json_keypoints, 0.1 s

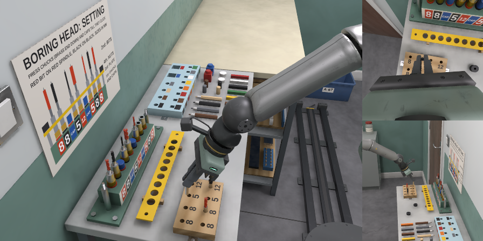R 641 325 934, 48 12 -87, 24 -97 0, 6. Base. Camera 527 861 1515, 19 -79 -59, -97 -22 -2
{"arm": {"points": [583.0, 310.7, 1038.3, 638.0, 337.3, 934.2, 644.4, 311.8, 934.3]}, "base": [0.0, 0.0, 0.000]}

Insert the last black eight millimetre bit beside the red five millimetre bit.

{"arm": {"points": [623.2, 267.2, 1050.3, 679.1, 290.8, 946.3, 683.9, 270.9, 946.3]}, "base": [0.0, 0.2, 0.000]}
